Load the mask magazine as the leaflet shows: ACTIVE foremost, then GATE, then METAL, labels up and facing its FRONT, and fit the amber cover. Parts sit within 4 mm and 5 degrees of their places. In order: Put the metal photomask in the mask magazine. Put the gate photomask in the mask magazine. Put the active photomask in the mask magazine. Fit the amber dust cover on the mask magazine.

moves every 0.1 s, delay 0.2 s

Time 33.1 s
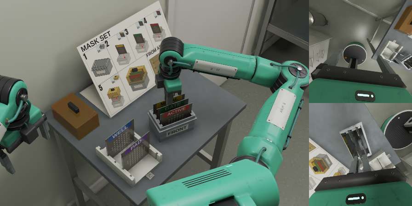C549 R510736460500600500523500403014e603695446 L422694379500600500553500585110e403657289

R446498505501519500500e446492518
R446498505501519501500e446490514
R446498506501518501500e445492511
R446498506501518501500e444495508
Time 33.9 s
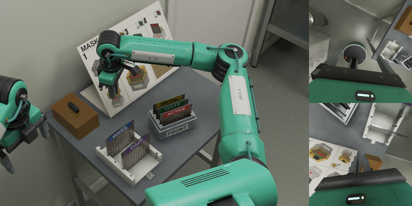C549 R463735466501600499468499405014e558689458 L422694379500600500553500585110e403657289

R446498505501519501500
R449502505501519501500
R456505505501517501500
R467512504500513501500
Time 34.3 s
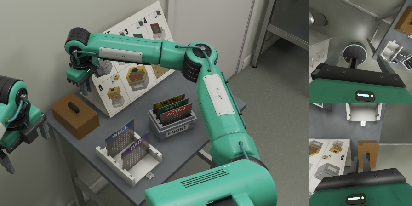C549 R440735469501600499443500418014e535686456 L422694379500600500553500585110e404656289

R479521502500507501500
R489527501501502500526
R496525501
R499518499
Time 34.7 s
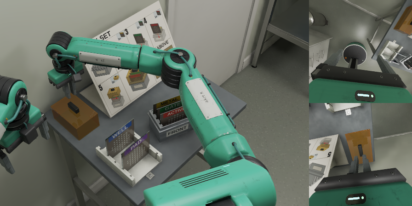C549 R427743470500600499431500428014e519688452 L422694379500600500553500585110e404656289

R501508499500500501500
hold
hold
hold
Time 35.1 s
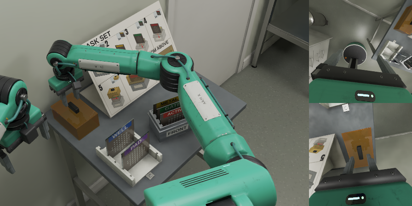C549 R427749471500600499431500428040e518692452 L422694379500600500553500585110e404656289

R500499498
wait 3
R502504497
R504510496
R505515497
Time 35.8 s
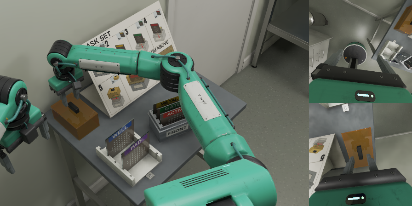C549 R426750471500600499431500427040e518692452 L422694379500600500553500585110e404656289

R504516498
R502515498
R500511498
R500506498
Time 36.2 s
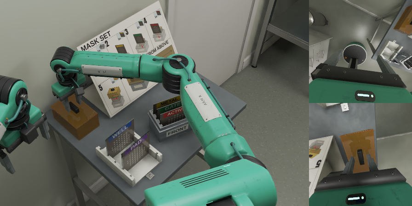C549 R428756470500600499431500427040e520695452 L422694379500600500553500585110e404656289

hold
hold
R501498499501500500460
hold
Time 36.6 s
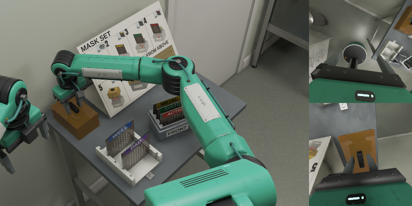C549 R428759470500600499431500427040e520696452 L422694379500600500553500585110e404656289

hold
hold
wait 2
R500489498500499500500
R501478498500498500500
